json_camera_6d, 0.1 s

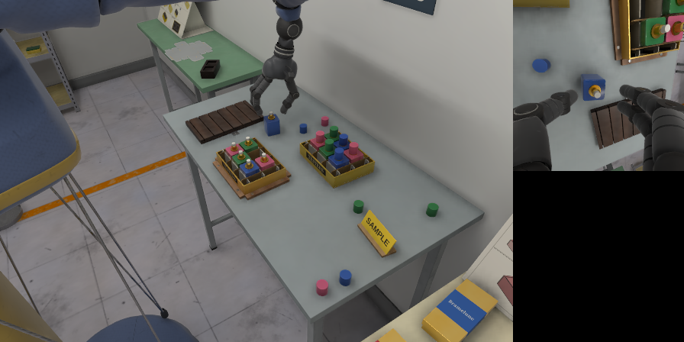R 50 -210 1247, -18 80 58, -94 3 -33, 67, tips 0 -46 177, 15 44 178, -15 44 178. Base. Camera 748, -8 -76 -65
{"arm": {"position": [0.050, -0.210, 1.247], "rotation": [0.278, 0.606, -0.746, -0.945, 0.031, -0.327], "gripper": 0.067, "thumb": [0.000, -0.046, 0.177], "index": [0.015, 0.044, 0.178], "middle": [-0.015, 0.044, 0.178]}, "base": [0.000, 0.000, 0.000]}

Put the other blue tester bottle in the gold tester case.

{"arm": {"position": [0.051, -0.196, 1.259], "rotation": [0.277, 0.606, -0.745, -0.945, 0.031, -0.326], "gripper": 0.059, "thumb": [0.000, -0.041, 0.177], "index": [0.015, 0.039, 0.178], "middle": [-0.015, 0.039, 0.178]}, "base": [0.000, 0.000, 0.000]}
